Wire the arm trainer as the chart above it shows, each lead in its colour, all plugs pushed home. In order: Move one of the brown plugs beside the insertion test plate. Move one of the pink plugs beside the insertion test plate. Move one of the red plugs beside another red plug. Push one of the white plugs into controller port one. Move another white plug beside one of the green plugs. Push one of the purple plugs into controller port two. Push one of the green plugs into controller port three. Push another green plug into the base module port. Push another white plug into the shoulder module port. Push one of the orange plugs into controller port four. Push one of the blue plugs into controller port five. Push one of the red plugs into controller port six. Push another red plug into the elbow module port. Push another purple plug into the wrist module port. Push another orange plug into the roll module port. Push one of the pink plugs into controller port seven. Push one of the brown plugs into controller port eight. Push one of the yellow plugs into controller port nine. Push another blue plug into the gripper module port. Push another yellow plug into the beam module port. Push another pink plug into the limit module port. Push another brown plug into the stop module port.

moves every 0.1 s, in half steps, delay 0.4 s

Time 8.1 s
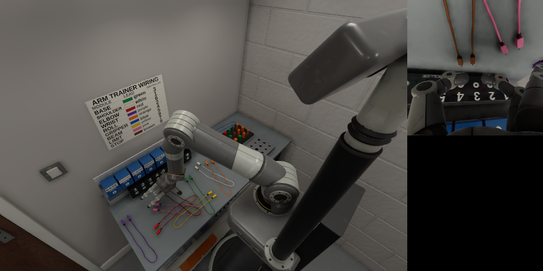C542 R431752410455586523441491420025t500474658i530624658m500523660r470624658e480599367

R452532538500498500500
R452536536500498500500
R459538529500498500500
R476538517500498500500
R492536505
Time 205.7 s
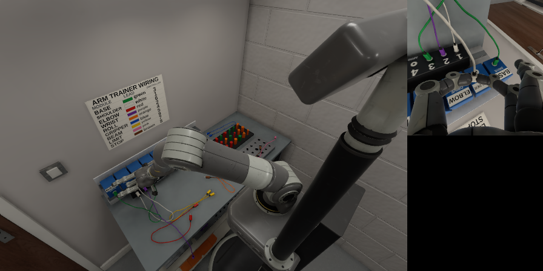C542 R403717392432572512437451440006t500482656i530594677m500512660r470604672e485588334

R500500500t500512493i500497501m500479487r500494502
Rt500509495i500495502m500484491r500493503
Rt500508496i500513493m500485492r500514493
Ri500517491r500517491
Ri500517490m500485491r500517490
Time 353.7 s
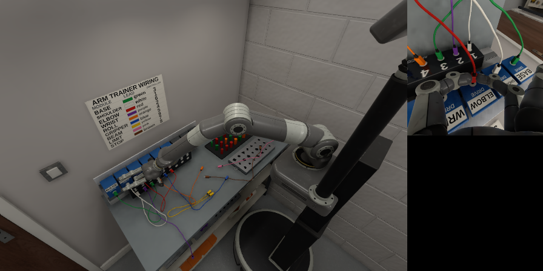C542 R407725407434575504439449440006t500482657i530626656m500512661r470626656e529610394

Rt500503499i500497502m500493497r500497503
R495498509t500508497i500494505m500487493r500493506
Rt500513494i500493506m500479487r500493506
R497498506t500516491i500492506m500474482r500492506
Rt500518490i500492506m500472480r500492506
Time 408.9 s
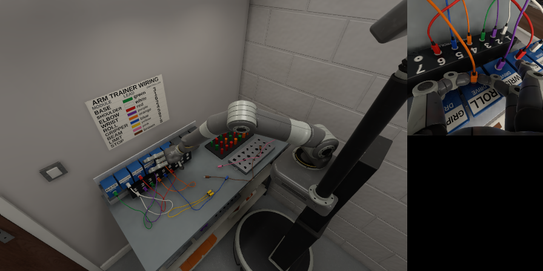C542 R432725436432573507439449440014t500477657i530595676m500515660r470614666e532603388

Ri500510492
Ri500506495r500501499
R508496495i500504497
R519490488
R530480485e515476474
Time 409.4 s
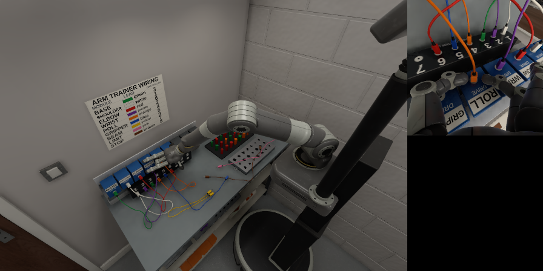C542 R432725436432573507438449440026t500474657i530620661m500524660r470624658e532603389

R539470486
R551468492500498500500
R567466503502494498500
R580488515504488496500
R585516527505480493500e506486515
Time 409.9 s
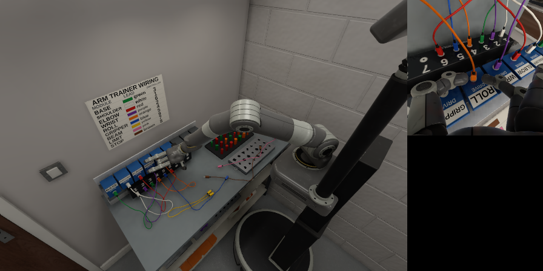C542 R436722433432573507439449440026t500474657i530625657m500523660r470624657e534600385

R590534534507474491500e494502523
R593538536509472489500e493506529
R595532538511470491500e491506531
R596526536511468491500e491508531
R595524538513468491500
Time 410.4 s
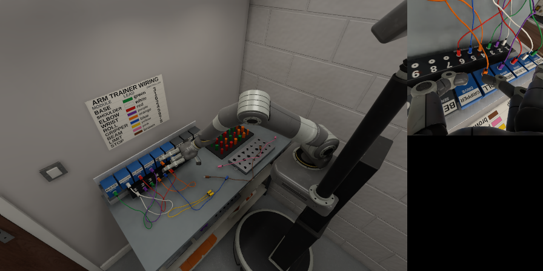C542 R457719436434575502445453431026t500474657i530625657m500523660r470624657e540590385

R595524538513468491500
R595522538513466493500
R596522536513466493500e487522530
R594524536513468494500e483528528
R592528534514468496500e482534536
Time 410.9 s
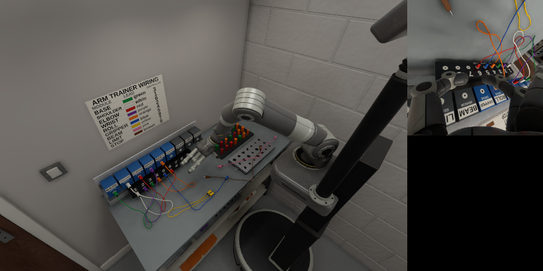C542 R483727446441580493464466413026t500474657i530625657m500523660r470624657e538592392

R591538536514470496500
R586548535514472496500
R576558528512476499500
R565564523510478499500e479570545
R548556519508484499500e484564536
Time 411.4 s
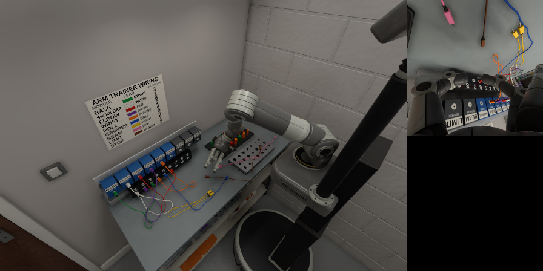C542 R509734455448584487492480402026t500474657i530625657m500523660r470624657e534598401

R532540513506490499500e491546525
R517522506
hold
R500500500500500500500
hold
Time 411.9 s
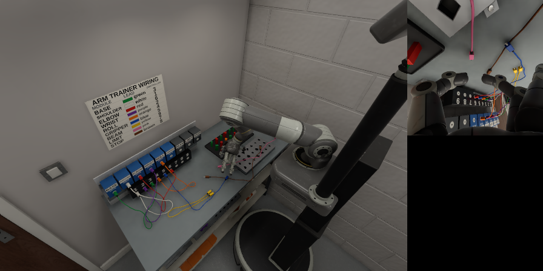C542 R527749462451586485512490401026t500474657i530625657m500523660r470624657e529615414

hold
R496508498500496500500
R490518499500490500500
R486532498500486500500
R481546496500482500500
R483552496500484500500
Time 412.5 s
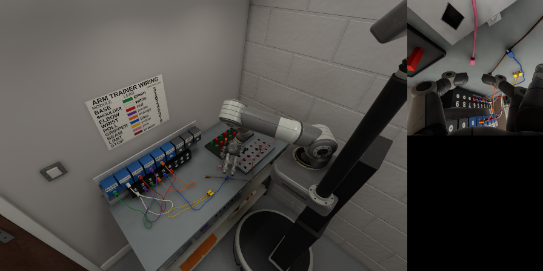C542 R528751462452586485514491401026t500474657i530625657m500523660r470624657e528618416

R490550497502488500500e492550503
R496542498e494542501
R498532500500498500500e496528504
R500520502
hold
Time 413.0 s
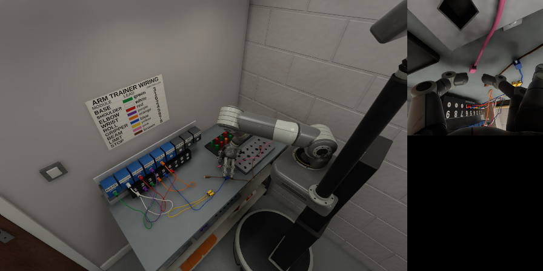C542 R524763461454586478528491404026t500474657i530625657m500523660r470624657e527627418

Rt500499503
R504508498t500498504
Rm500498500
R504510498t500502502m500495500
R504512500t500503502m500495500
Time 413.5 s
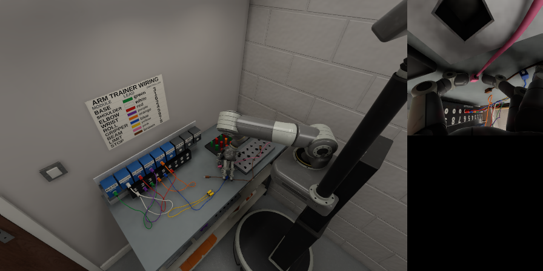C542 R523768462455586478530492405024t500476655i530625657m500523660r470624657e526633419

Rm500495500
Rm500495500
R504512496t500501502m500495500
Rt500497502m500495500
Rm500495500
Rt500499502i500499501m500498499
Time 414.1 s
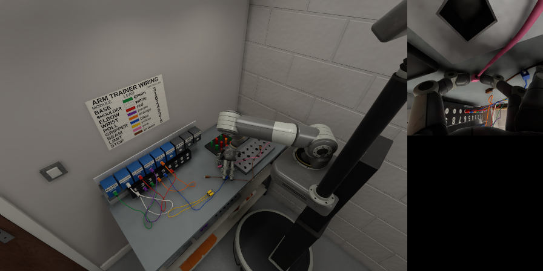C542 R523768462455586479530492405016t500479656i530626656m500518660r470624657e526634419

Rt500507499i500496504m500488493r500495504
Rt500513495i500493506m500479485r500493506
Rt500517493i500492507m500474482r500492506
Rr500492506
Rr500492506
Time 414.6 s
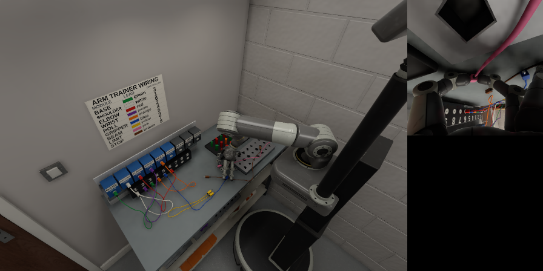C542 R523768462455586478530492405011t500479655i530625656m500513660r470624657e526634419

Rt500517493i500492507m500474483r500492505
Rm500474482r500492505
Ri500491507m500473482r500492505
R502504496t500517492i500490508r500492505
R502492496r500492504
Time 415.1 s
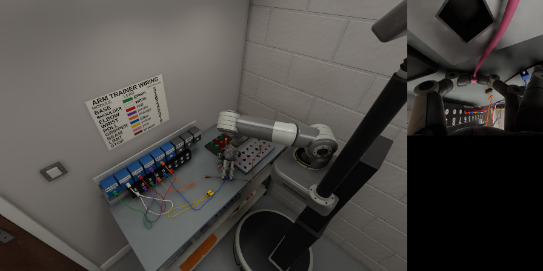C542 R523768462455587478530491405007t500481655i530624658m500511659r470613666e526634419

R500476498m500472481r500491504
R498460502t500517491i500492506
R500456500t500515492i500492505m500474483r500495502
R500458500t500512494i500492505m500479487r500494503e502468486
R500470500t500509497i500492505m500484491r500494503
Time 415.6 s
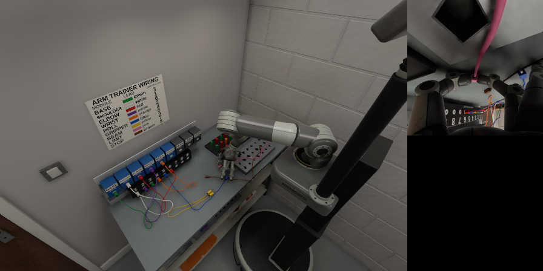C542 R524767461456587477530490405006t500482656i530619662m500512660r470601673e526633419

R500488500t500508497i500492505m500485492r500498501
Ri500493504r500501500
Ri500496502r500503499
hold
R500500496
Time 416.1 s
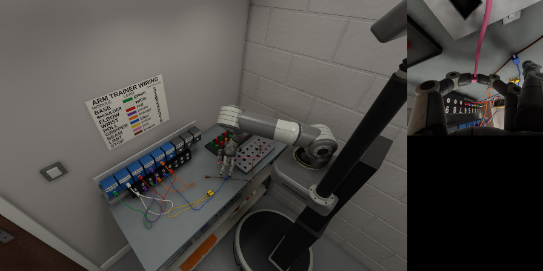C542 R523757462455586478529491405006t500482657i530606671m500512660r470591678e527624416

R492498485i500499500r500502499
R485494470500502500500
R479492458498514496500i500498501
R475490452495524492500i500497501
R475490456493532491500m500484490e502470443
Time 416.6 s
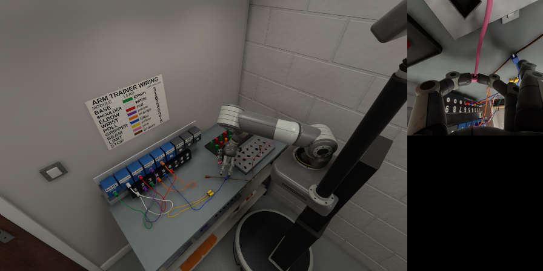C542 R523757461455586478530491405007t500482657i530599675m500512661r470593677e527624416

R474492461491534491500t500511494m500481488
R470494465489534495500t500513493m500478486
R465494474490536499500t500514492m500476484
R460494484492536501500t500516491m500473481
R457496493492536503500t500518490m500471479
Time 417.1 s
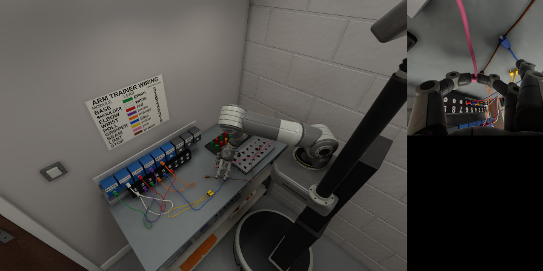C542 R518754451455588482513486402007t500482657i530595676m500512661r470594676e527617405

R454498503490536505500
R455498511493534507500e502498500
R454496517495534511500t500517490
R453498515495534513500
R451496515498534514500
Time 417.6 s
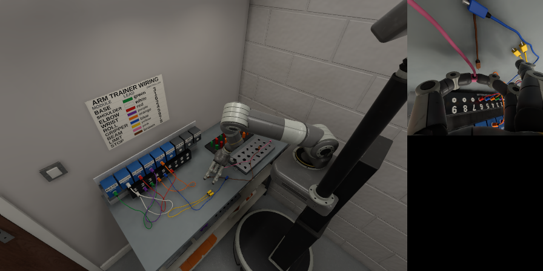C542 R507753445451587490479477405006t500482657i530595676m500511660r470594676e529610399

R445494516500534516500
R439490515502534518500
R433490513502532518500
R421490511504528518500e494520462
R410494504504522516500e493526454
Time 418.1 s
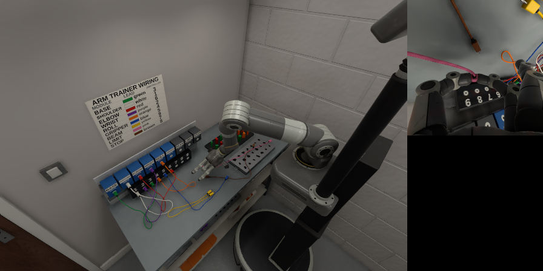C542 R494752449442581503452469418006t500482657i530595676m500511660r470594676e529610400

R408502490503512512500
R415508481501502506500
R436510481
R458508486
R479504490502498502500
